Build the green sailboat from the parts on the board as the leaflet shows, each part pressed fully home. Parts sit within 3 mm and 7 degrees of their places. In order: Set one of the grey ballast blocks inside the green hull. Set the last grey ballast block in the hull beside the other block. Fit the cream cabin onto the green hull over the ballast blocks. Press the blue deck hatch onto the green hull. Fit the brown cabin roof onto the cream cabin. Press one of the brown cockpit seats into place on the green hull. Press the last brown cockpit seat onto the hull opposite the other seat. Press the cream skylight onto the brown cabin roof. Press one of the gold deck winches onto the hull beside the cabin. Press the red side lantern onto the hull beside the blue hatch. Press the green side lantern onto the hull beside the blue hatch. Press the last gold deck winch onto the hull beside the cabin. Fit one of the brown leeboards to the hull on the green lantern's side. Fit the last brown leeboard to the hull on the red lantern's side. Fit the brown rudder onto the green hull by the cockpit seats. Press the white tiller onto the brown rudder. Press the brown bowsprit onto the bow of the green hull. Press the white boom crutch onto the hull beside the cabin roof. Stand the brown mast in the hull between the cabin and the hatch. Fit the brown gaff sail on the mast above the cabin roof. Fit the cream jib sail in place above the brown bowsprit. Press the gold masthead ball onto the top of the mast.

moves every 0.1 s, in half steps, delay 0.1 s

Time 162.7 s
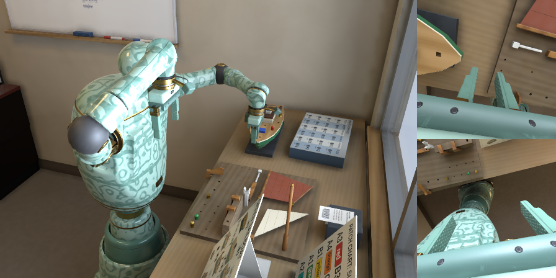C530 R468632499500600500468500405110e429608446 L542707601499600501468500405029e512654667

L439508408
L439510408
L439510408
L441510408
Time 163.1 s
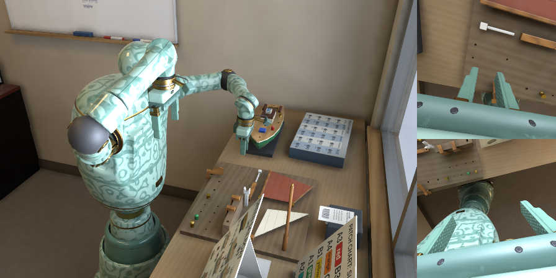C530 R468632499500600500468500405110e429608446 L530709582499600500468500405029e520657654

L439512408
L441512408
L439512408
L439514408
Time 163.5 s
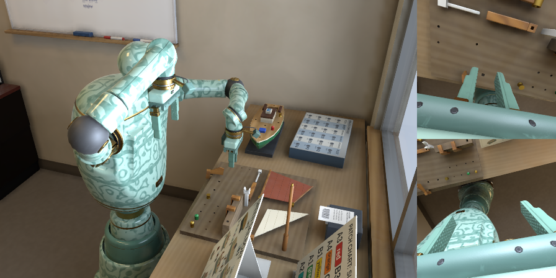C530 R468632499500600500468500405110e429607446 L519711565498600501468500405029e524660640

L439514408
L441516410498500500500
L441516410
L440518412
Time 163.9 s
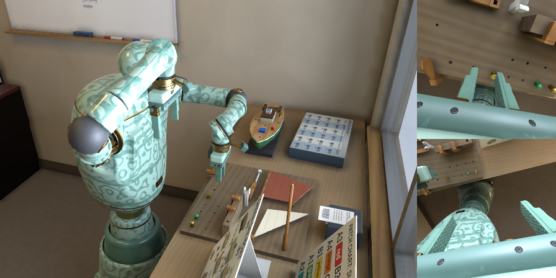C530 R468632499500600500468500405110e429607446 L504715544498600500468500405029e526664614

L442518413498502500500
L444520415
L449520422
L455520430
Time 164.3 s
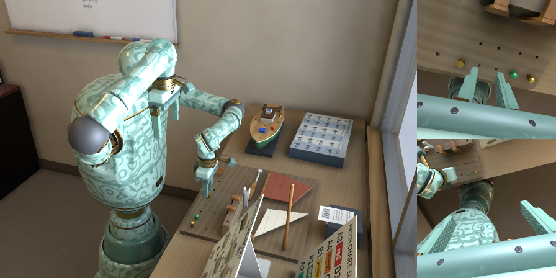C530 R468632499500600500468500405110e429607446 L493718528498600500467500406029e522667599

L465520444
L470522455
L480520469
L488516479
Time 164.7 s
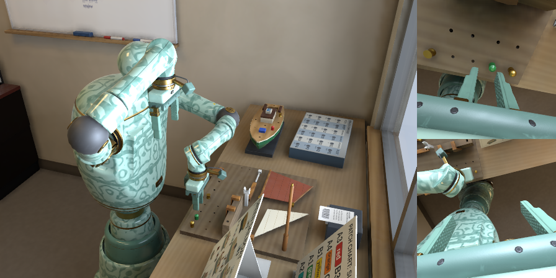C530 R468632499500600500468500405110e429608446 L486723517498600500467500406029e515670584

L496510491
hold
L500500502
hold
